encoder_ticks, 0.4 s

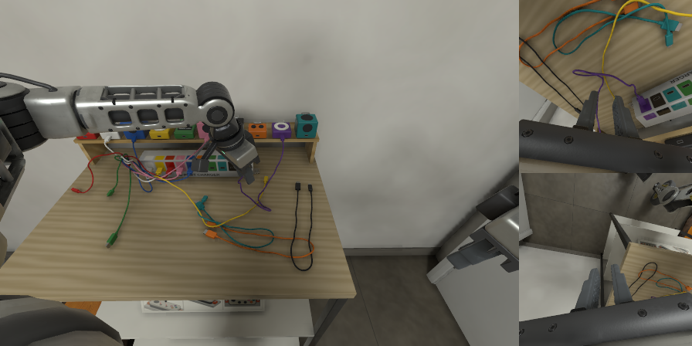R joints 84 54 -78 122 88 -88 16, 392 -167 194, 11 14 -98, -78 63 0, 19. L joints 82 59 -90 108 77 -70 24, 474 239 127, 25 -12 -96, 44 90 1, 24. Torso joints 465. Base. Head 25 42. Camera 116 35 505, 67 31 -67, 42 -91 0
3001,2663,1155,3431,3044,1052,2229,19,2981,2719,1026,3273,2927,1249,2321,24,465,0,0,2048,2332,2527

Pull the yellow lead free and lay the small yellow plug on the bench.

3001,2662,1155,3431,3043,1051,2229,19,2924,2798,1004,3347,2910,1290,2230,24,465,0,0,2048,2331,2527
